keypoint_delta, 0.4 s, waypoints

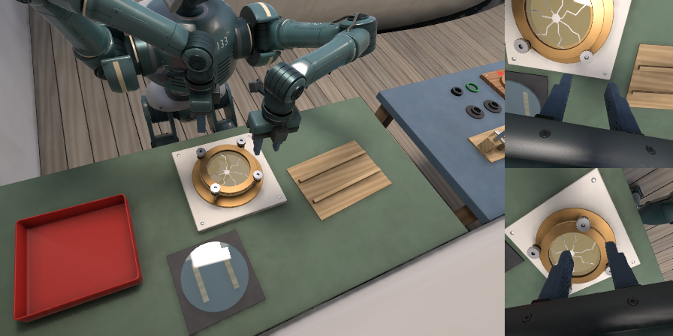R -66 587 510, -1 100 0, -11 -1 99, 41. L 103 585 436, -1 100 -1, 94 2 33, 41. Base. Camera 1652, 10 84 53, 99 -11 0

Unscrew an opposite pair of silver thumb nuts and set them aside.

R499587496500499501500499501 L498588499501500500501500500 B500500500
